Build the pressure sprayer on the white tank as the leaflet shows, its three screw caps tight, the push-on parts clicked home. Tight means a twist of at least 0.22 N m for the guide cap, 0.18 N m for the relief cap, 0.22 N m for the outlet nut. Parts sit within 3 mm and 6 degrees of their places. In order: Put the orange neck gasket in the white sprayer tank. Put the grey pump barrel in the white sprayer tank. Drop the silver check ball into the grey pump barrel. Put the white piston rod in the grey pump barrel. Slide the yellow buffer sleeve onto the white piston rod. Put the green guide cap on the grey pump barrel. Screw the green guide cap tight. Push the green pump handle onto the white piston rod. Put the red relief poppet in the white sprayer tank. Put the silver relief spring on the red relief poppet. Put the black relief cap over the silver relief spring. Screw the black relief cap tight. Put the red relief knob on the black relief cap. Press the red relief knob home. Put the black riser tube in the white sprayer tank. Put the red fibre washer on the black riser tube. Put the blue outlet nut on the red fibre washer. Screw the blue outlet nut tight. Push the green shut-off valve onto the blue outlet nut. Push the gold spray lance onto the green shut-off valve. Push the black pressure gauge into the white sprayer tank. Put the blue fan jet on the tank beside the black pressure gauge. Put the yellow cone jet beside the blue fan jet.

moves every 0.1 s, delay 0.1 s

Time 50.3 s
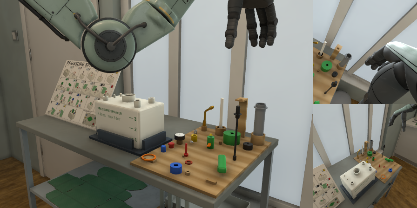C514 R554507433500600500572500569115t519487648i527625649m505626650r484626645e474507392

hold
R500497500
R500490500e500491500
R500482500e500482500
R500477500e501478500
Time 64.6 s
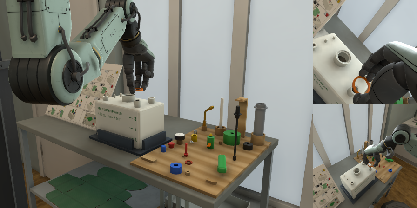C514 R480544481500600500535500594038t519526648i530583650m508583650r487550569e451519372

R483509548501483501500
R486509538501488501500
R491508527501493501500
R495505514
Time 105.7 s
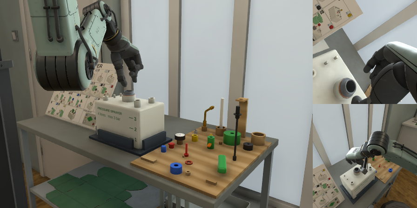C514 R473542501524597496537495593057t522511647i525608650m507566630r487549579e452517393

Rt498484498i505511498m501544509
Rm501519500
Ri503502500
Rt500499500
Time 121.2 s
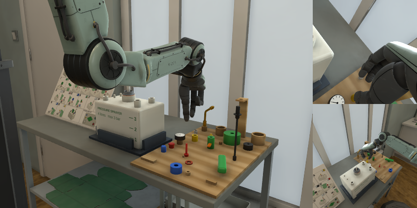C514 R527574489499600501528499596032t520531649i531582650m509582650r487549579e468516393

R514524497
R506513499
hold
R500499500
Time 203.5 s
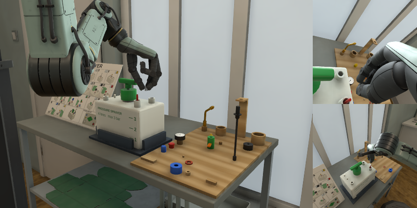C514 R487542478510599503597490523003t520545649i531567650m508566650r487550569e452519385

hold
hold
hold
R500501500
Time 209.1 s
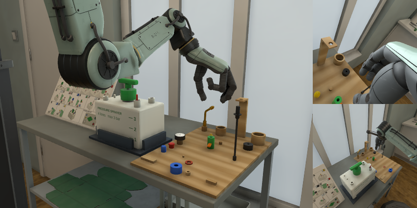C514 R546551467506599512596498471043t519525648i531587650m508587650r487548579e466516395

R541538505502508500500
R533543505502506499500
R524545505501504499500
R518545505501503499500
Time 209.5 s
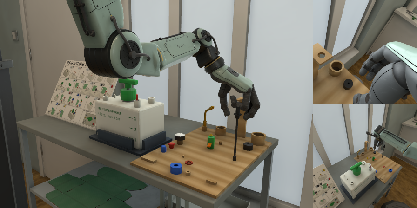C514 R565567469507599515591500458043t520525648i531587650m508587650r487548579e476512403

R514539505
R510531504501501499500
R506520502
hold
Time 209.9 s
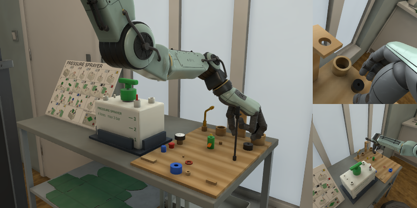C514 R572584471508599515590500455043t520525648i531587650m508587650r487548579e483508409

hold
hold
R501501500
R506506498
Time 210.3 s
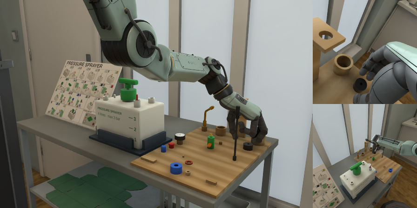C514 R572586471508598516589500455043t520525648i531587650m508587650r487548579e483507409

R509510496
R506512497
R502512499
R500507500
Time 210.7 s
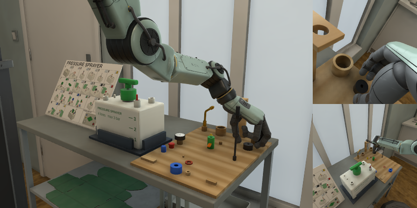C514 R575590469508598516589500455043t520525648i531587650m508587650r487548579e486505411

hold
hold
hold
Rt500502500i500498500m500498500
Rt500505500i500495500m500495500
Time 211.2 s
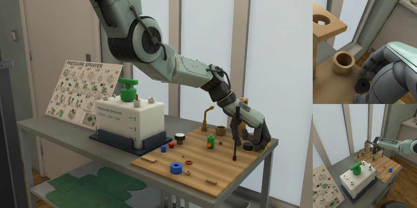C514 R575591469508598516589500455042t520525648i531587650m508587650r487548579e486505411

Rm500495500
Rt500504500i500495500m500495500
Rt500503500i500495500m500495500
Rt500503500i500495500m500495500
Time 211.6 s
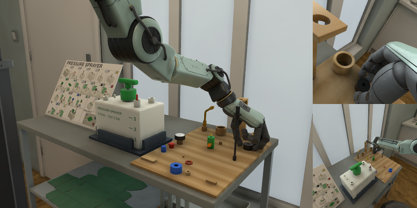C514 R575591470508598516589500455031t520531648i531581650m508581650r487548579e486505411

Rt500503500i500495500m500495500
Rt500499500i500495500m500499500
Ri500495500
Rt500504499i499499499m500498499
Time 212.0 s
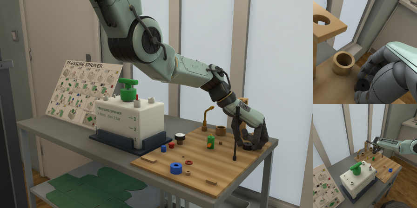C514 R575591470508598516589500455027t520530649i531575650m508577650r487548579e486505411

Rt501510498i499498499m500495498r500500498
Rt501512498r500500496
Rt501509498i499496499
Rr500500496
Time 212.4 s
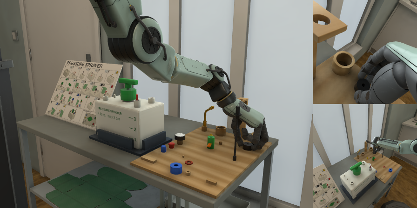C514 R575591469508598516589500455025t520533648i531576650m508577650r487548576e486505411

R500499500t500509498m500495498r500500497
R500491500r500500497
R498482501r500501497
R493472504500497500500r500501497
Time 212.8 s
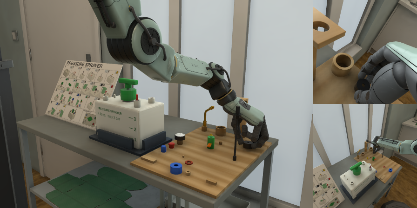C514 R575589470508598516589500455024t520533648i530576650m508576650r487549573e486506411

R488464507500494500500t500510498i500495499r500501497
R484458510500493501500t500512497i500494498m500494498r500501497
R481453511499492501500
R481451512500491500500r500501498
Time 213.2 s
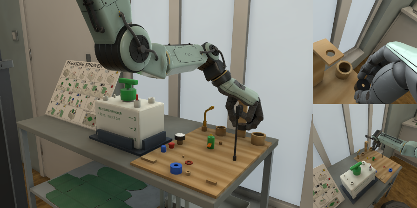C514 R569572473506598516593500463024t520533648i531575650m508576650r487550569e480509406

R480451513500490500500r499502499
R478451513500489501500
R476453513500487501500
R472459512500482500500
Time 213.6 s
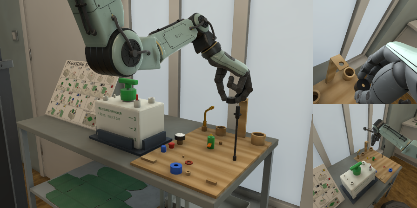C514 R559550479504598517598500478024t519533648i531575650m509576650r486552567e475511404

R468466511500477500500
R468476508500475501500
R469486506500474501500
R470495504500474501500
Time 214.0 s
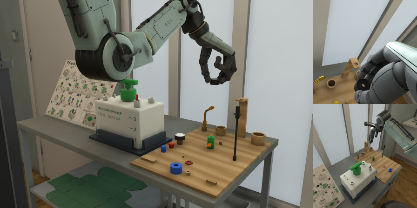C514 R545537483498598517599500512024t519533648i531575650m509576650r486552567e471514401

R471499504500474501500
R472500504500474500500
R471501503500474500500t502512498m499493498
R469501502501474501500
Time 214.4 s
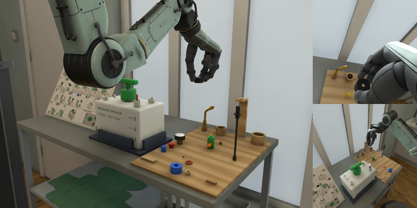C514 R530536484491599514584500554024t520533648i531575650m508576650r486552567e466516393

R466502501501474501500
R459503499500475501500
R452505497500475501500
R449505495500478501500
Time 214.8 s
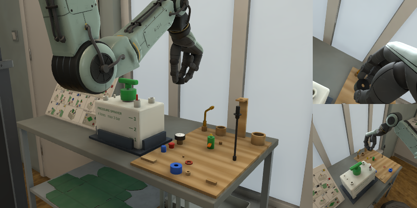C514 R515537484487599511562500579024t521533649i531575650m508576650r486552567e463517389

R447506493500481501500
R447508491500483501500
R450508491500486501500
R460506492500489501500
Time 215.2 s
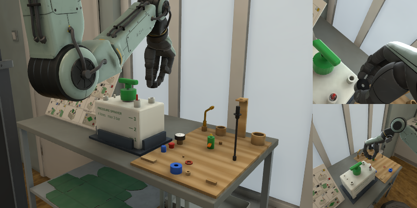C514 R492540480485599506537500593024t521533649i531575650m508576650r486552567e456519380

R471505494500492502500
R485503497t500512497
R496501500500499501500
hold
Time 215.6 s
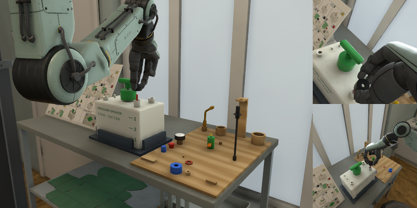C514 R482541478483598505529500596024t521533649i531575650m508576650r486552567e452519374

hold
R500505500
R500510501499500500500
R500510501
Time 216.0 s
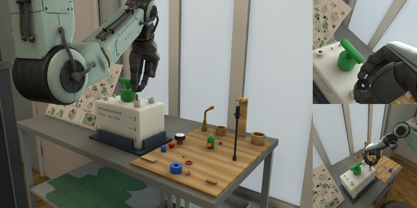C514 R482544478483598504528501596024t520533649i531575650m508576650r486552567e452519374

R500508501
R500507500
R499506499
hold
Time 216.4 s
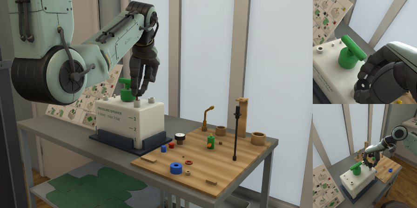C514 R482546479483598504528501596024t520533649i531575650m508576650r486552567e452519374

R500501500
hold
Rt499512497i499496499m500494498
R500501500
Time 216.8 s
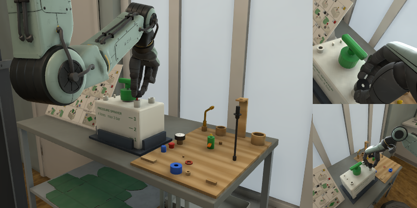C514 R482547479483598504529501596024t520533649i531575650m508576650r486552567e451519373

R500507500
R499513499
R499513499
R500509500
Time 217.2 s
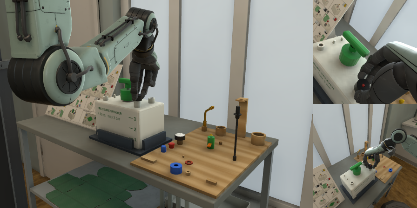C514 R482551479483598504529501596024t520533649i531575650m508576650r486552567e451519372

R500504501
hold
hold
R500502500500512499500t500514496i499495499m500493497
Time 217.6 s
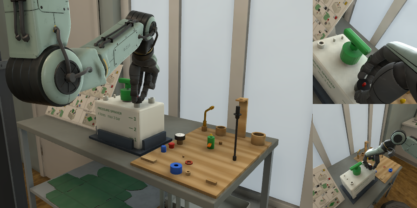C514 R482552479483598504529501596024t520533649i531575650m508576650r486552567e451519372

R500502500500524499500t501515496
R500501499500528500500
R500501499500529500500
R500502500500529500500
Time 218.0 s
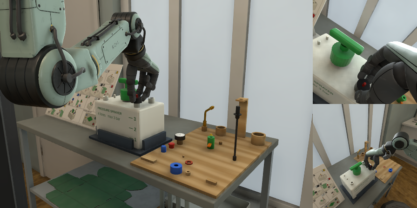C514 R482552478486598510563501578024t519533648i531575650m508576650r486552567e450519367

R500502500500529500500
R500501500500529500500
R500501500500530500500
R499502500499532500500
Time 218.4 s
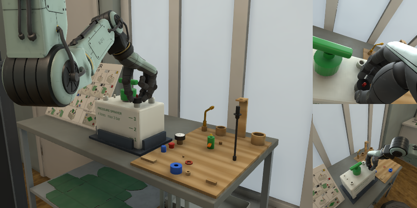C514 R482552478490598515588501548024t519533648i531575650m508576650r486552567e451519368

R499502500499535500500
R499501500499537500500
R499501500499540500500
R499502501499541500500
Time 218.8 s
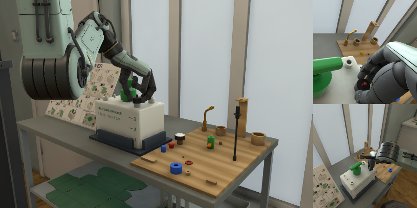C514 R482552478499598518600501497024t519533648i531575650m508576650r486552567e452519380

R499501501499528500500
hold
R500501500499502500500
hold
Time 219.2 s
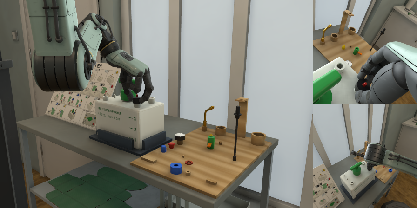C514 R481552478505598517594501465024t518533648i531575650m508577650r486552567e451517392

Rt502512497m499493497
Rt501504499i500498499m500497499
R501501500500499500500t499500500i500501500m500501500
Rt500499500
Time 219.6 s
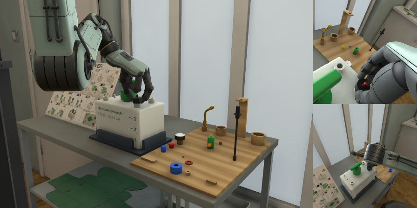C514 R481552478505599516594501465025t519533648i531575650m508577650r486552567e451517392

R500501500500499500500i500501500m500501500
R500501500500498500500t500499500i500501500m500501500
R500501500500496500500t500498500i500503500m500503500
R501500500500489500500t500496500i500503500m500504500
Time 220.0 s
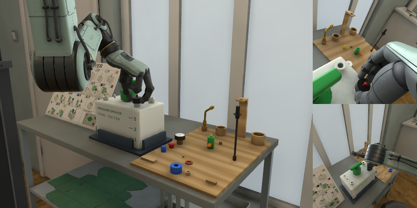C514 R481553478505599516595501468028t518531648i531577650m508579650r486552567e451518392

R501499500500480500500t500498500i500503500r500499501
R501500499500471500500t501500500i500503500r500498505
R501500499501464500500t501502500r501497508
R501499500501462500500r501497508
